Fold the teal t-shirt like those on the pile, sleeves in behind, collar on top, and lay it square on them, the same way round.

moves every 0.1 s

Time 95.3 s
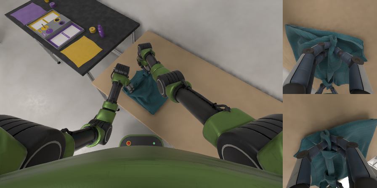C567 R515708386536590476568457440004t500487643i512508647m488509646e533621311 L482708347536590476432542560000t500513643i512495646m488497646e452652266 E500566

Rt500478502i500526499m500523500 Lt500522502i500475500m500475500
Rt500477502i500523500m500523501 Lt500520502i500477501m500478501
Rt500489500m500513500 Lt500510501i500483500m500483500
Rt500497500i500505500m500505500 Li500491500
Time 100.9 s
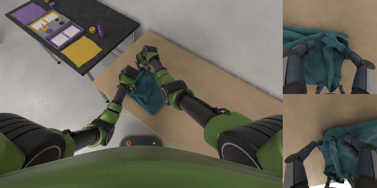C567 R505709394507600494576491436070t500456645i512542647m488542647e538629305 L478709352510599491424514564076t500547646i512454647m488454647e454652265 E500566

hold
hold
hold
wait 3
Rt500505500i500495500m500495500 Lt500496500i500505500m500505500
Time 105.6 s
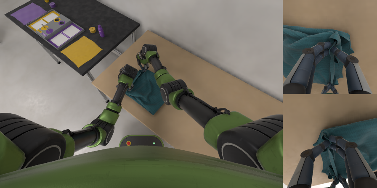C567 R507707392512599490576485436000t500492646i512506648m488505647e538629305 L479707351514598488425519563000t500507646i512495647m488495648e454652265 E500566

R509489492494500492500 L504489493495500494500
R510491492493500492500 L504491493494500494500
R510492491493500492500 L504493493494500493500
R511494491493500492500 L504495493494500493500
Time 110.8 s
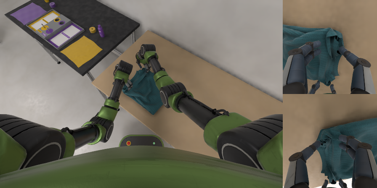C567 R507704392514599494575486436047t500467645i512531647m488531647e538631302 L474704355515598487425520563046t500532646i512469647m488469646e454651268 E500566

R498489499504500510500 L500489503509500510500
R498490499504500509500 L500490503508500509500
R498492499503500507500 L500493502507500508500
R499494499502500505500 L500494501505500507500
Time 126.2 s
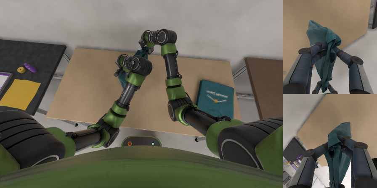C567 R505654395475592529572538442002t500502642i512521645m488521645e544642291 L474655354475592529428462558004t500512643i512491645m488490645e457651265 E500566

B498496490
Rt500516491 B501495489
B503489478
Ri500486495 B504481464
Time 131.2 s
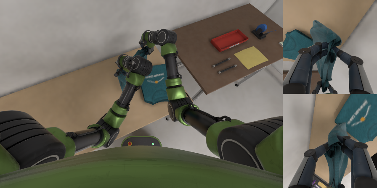C567 R506655394475592529572537442001t500503642i512521645m488521645e547642289 L475655354476593529428463558004t500512643i512491645m488490645e459651264 E500566

hold
hold
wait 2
R502499501500501500500 L501499502500501500500
R505499504500502500500 L502500505500502500500
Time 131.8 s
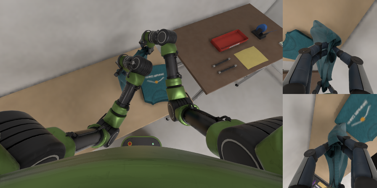C567 R506655395476592529572537442001t500503642i512521645m488521645e547642289 L475655355476593529428463558004t500512643i512491645m488490645e459651265 E500566

R508500507501503501500 L503500510501503501500
R510500509501504501500 L504500513501504501500
R512500512501505501500 L506500517501505501500
R514499514501506501500 L507500520501506501500
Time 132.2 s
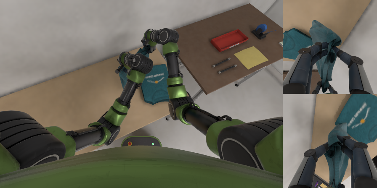C567 R509655399476592531569539439001t500503642i512521645m488521645e548641290 L477655360476592531431462562004t500512643i512491645m488490645e460650267 E500566

R517500517501507501500 L508500524501507501500
R520501518501508502500 L509500528501508502500
R522501521502509502500 L510500532502509502500
R523501523502509502500 L512501534502510502500
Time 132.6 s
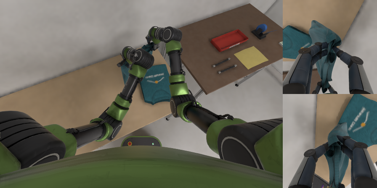C567 R516656406477591534562541433001t500503642i512521645m488521645e550640293 L480656370477591534438459567004t500512643i512491645m488490645e463649272 E500566

R525501524502510502500 L513501537502510502500
R526501525502510502500 L513501539502510502500
R526501525502511502500 L513501540502511502500
R526501525502511502500 L513501540502511502500
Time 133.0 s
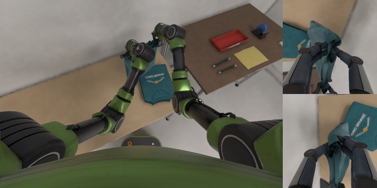C567 R526656415479590539552544427001t500503642i512521645m488521645e552638296 L485656384479590538448457574004t500512643i512491645m488490645e466645279 E500566

R525501524502511502500 L513501540502511502500
R525501524502511502500 L514501540502511502500
R524500524502511502500 L514501541502511502500
R524501524501510502500t500516490 L515500541502511501500
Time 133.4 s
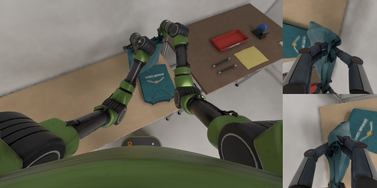C567 R534657424482589543541546421001t500503642i512521645m488521645e554635300 L490657399482589542459454579004t500511643i512491645m488490645e469641287 E500566

R524500524502510501500 L514500541502511501500
R523501522502510501500 L514500539502511501500
R520500521502510501500 L513500536502510502500
R518500519501509502500 L512500533502509502500
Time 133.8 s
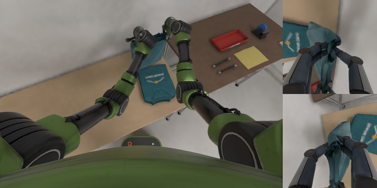C567 R542658432485588546530548418000t500503642i512521645m488521645e556631305 L496658413485588545470453583004t500511643i512491645m488490645e471635295 E500566

R516499517501508502500 L511500529502508501500
R515500514501507501500 L510500526502507501500
R512500512501506501500 L508500522502506501500
R510500510501505501500 L507499519501505501500
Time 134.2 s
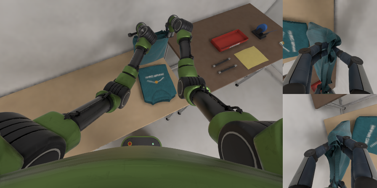C567 R548658438488587548523549416000t500503642i512521645m488521645e557627309 L499658422487587548477451584004t500511643i512491645m488490645e473629302 E500566

R507499508501504501500 L505499514501505500500
R506499505501503500500 L504499510501504500500
L502499505
R501498500
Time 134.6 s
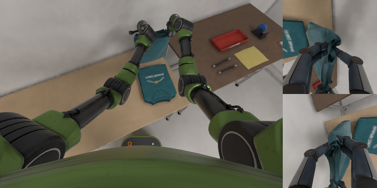C567 R550659440489587549520550416000t500503642i512521645m488521645e557625311 L501658426489587549481450584004t500511643i512491645m488490645e474626305 E500566

hold
hold
hold
hold
R499498498
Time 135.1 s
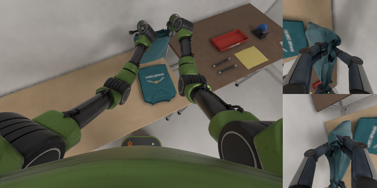C567 R550658440489587549520550416000t500503642i512521645m488521645e557625311 L501658426489587549481450584004t500511643i512491645m488490645e474626305 E500566

L498498498
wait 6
R499498498
hold
R499499497 L499500498
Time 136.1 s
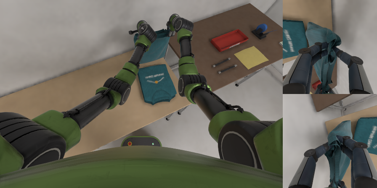C567 R550658440489587549520550416000t500503642i512521645m488521645e557625311 L501658426489587549481450584004t500511643i512491645m488490645e474626305 E500566

R499501496 L499501496
R500503494 L500504494
R501506493 L500506492
R502509490 L501509490
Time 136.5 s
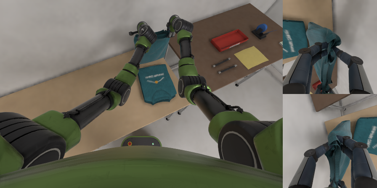C567 R550660439489587549520550416000t500503642i512521645m488521645e557626309 L501660425489587549481450584004t500511643i512491645m488490645e474627304 E500566

R502512487 L502511487
R503514484 L502514484
R503517481 L503518481
R504520479 L503520479
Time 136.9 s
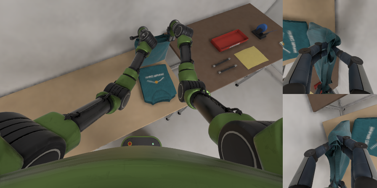C567 R551665434489587549520550416000t500503642i512521645m488521645e558631305 L502665420489587549481450584004t500511643i512491645m488490645e473630300 E500566

R504522478 L504522478
R505523477 L504523477
R505525475 L505525475
R505528472 L505528473
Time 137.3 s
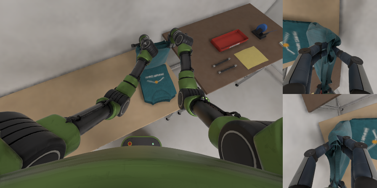C567 R553673427489587549520550416000t500503642i512521645m488521645e558637298 L504673413489587549481450584004t500511643i512491645m488490645e472635294 E500566

R506530470 L505531470
R506533468 L506533468
R507534467 L506534466
R507534466 L507534466
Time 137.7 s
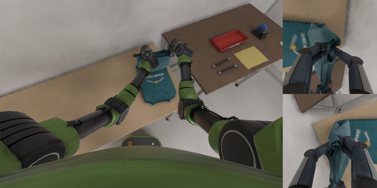C567 R555685416489587549520550416000t500503642i512521645m488521645e559643287 L506685403489587549481450584004t500511643i512491645m488490645e471641286 E500566

R507534466 L507534466
R507533467 L507533467
R507532468 L506533467
R507532468 L506532468
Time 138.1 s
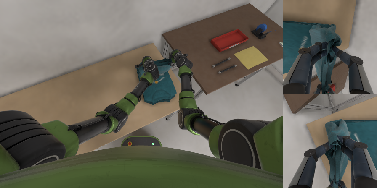C567 R558696405489587549520550416000t500503642i512521645m488521645e559648277 L509697392489587549481450584004t500511643i512491645m488490645e469644279 E500566

R507532467 L506532468
R506532467 L506531468
R506531468 L507531468
R507530469 L506530468
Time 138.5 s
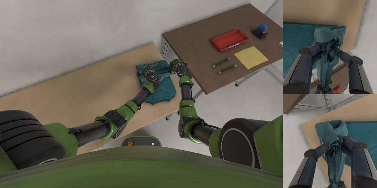C567 R560708394489587549520550416000t500503642i512521645m488521645e559651268 L511708381489587549481450584004t500511643i512491645m488490645e468647273 E500566

R507529469 L506529469
R506529470 L506529470
R506528471 L506528471499500500500
R506527471499501500500 L506527471
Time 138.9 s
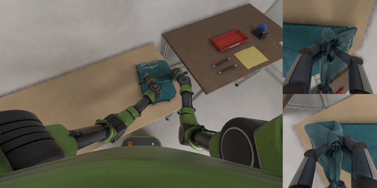C567 R563718384489587549520550416000t500503642i512521645m488521645e559653261 L514718371489587549481450584004t500511643i512491645m488490645e468648269 E500566

R506527471 L505527471
R505525473498500500500 L505525472499500500500
R505523474 L505524474498500500500
R505519478498500499500 L504520478
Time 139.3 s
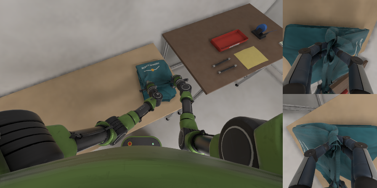C567 R565728375489587547520549415000t500503642i512521645m488521645e558654256 L516728361489587548480451585004t500511643i512491645m488490645e469649267 E500566

R504517481 L504517482498500499500
R503513486 L502513485
R502509489 L501509488
R501505492 L500506492499500500500m500515493
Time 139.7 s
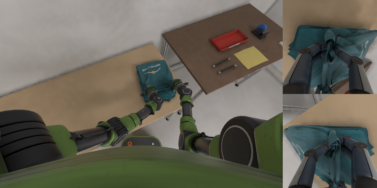C567 R566733370490588546520547414000t500503642i512521645m488521645e558654253 L517733356489588546480452586004t500511643i512491645m488490645e470649266 E500566

R500503495499500500500
hold
Lt500483492
hold
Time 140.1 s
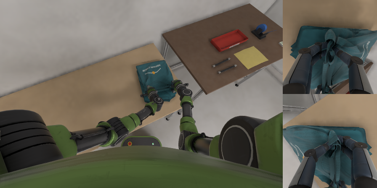C567 R566734369489588546520547414001t500503642i512521646m488521645e558654253 L517734355489588546480453586004t500511643i512491645m488490645e470648266 E500566

hold
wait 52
R500500498501500500500 L500499498
R500500497502500500500 L500500497501501500500
R500500495503500500500 L500501496502501501500
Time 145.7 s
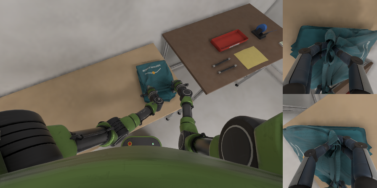C567 R566734369489588546520548414001t500503642i512521646m488521645e558654252 L517734355489588546480453586004t500511643i512491645m488490645e470649266 E500566

R500501493503500501500 L500501495504500501500
R500501492504500501500 L500501494504500501500
R501501491505500501500 L501501493505500501500
R501502490505500501500 L500502492505500501500
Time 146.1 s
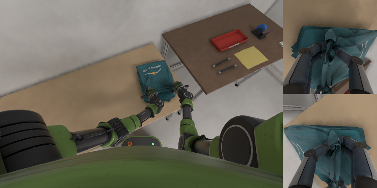C567 R566734367488586550519552417001t500503642i512521646m488521645e558654250 L517734354489586550481448584004t500511643i512491645m488490645e471649265 E500566

R502502490505500501500 L500502492506500501500
R501502490506500501500 L500503493506500501500
R501502490506500501500 L500502493506500501500
R501503490506500501500 L500503493505500502500
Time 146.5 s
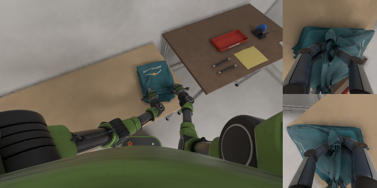C567 R567734364487582556519558420001t500503642i512521646m488521645e557654247 L518735352487582556482442580004t500511643i512491645m488490645e472648265 E500566

R502503490505500501500 L500503493505500502500
R502503489505500501500 L501503493505500501500
R502503489505501501500i500485495 L501502493505500501500
R501503490505501501500 L500502493505500501500
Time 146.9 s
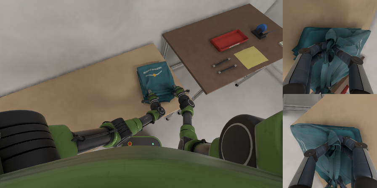C567 R567735361486578561518563424001t500503642i512521646m488521645e556654245 L518736350486578561483437576004t500511643i512491645m488490645e475647265 E500566

R501503492504501501500 L500501494504500501500
R501502493503500501500 L500501495503500501500
R501502494503500501500 L500501497503500501500
hold
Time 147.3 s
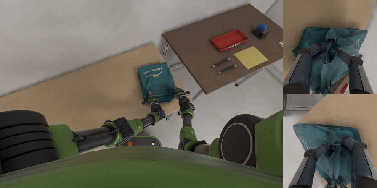C567 R568735359485575565517566427001t500503642i512521646m488521645e556654244 L518737348485575565484434573004t500512643i512491645m488491645e478646266 E500566

hold
Ri500485495
L499500499
hold
Rm500485495
hold
Rt500517489
R499500499 L499499499
R499499499 L499498499
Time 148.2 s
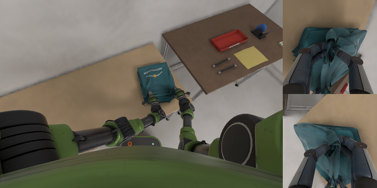C567 R568735359485574565516567428001t500503643i512521646m488520645e556654244 L518737348485574565484433572004t500512643i512491645m488491645e478646266 E500566

R499497498 L499497498
R500496498 L499496498
R500495498 L499496497
R500494497 L499496497
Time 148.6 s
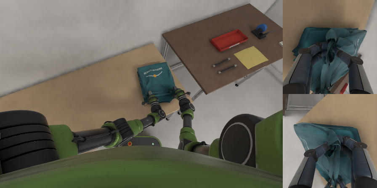C567 R568734358485574565516567428001t500503642i512521646m488521645e556654243 L518736348485574565484433572004t500512643i512491645m488491645e476647264 E500566

R500495496 L500496496
R501496494 L500497494
R501497492 L501498492
R502498490 L501498491
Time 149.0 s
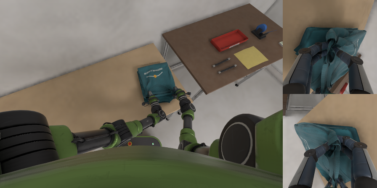C567 R568733357485574565516567428000t500503642i512521646m488521645e555654241 L519735346485574565484433572004t500512643i512491645m488491645e475648263 E500566

R502499488 L501498491
R502499488 L501499491
R502499488 L501499491
R502499489 L501499491
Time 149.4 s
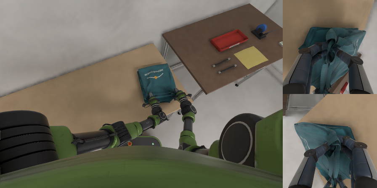C567 R569733353485574565516567428000t500503642i512521646m488521645e554654238 L519735343485574565484433572004t500512643i512491645m488490645e474648261 E500566

R502499490 L501499492
R501499491 L500500493
R501499493 L500500494
R501499494
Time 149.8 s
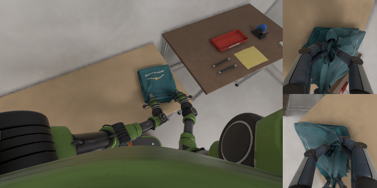C567 R570733350485574565516567428000t500503642i512521646m488521645e552654236 L520735341485574565484433572004t500512643i512491645m488490645e474649260 E500566

hold
hold
R499500499
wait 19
Rt500507495i500490497m500490497 Lt500490495i500507496m500508496
Rt500485502i500500499m500501500 Lt500505500i500492500m500493500
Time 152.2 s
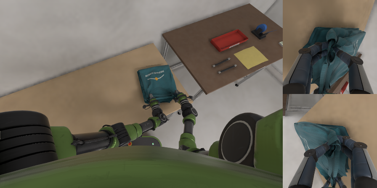C567 R570733350485574565516567428001t500503643i512521646m488521645e552654236 L520735341485574565484433572004t500512643i512491645m488490645e474649260 E500566

Rt500471503i500509501m500509501 Lt500518502i500481501m500481501
Rt500473502i500511501m500511501 Lt500520502i500479501m500480501
Rt500477501 Lt500517502i500483501m500480501
Rt500489500i500504500 Lt500506501i500486501m500484501
